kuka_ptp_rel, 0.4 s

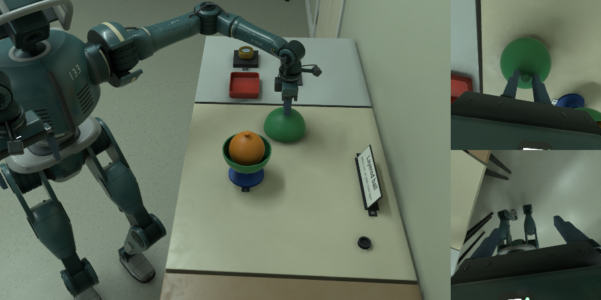R joints 135 46 -98 118 -50 97 -107, 315 -159 338, 0 0 -100, 0 -100 0, 110. L joints 102 90 -108 79 -89 84 -146, 357 621 95, 0 1 -100, 72 -70 -1, 28. Torso joints 358. Base. Camera 1092 -273 1039, -54 46 -70, 66 75 -2

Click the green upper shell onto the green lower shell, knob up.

L: PTP_REL {A1 -0.41, A2 -0.12, A3 -0.28, A4 -0.21, A5 0.20, A6 -0.60, A7 -0.09}
L: GRIP(0.2)
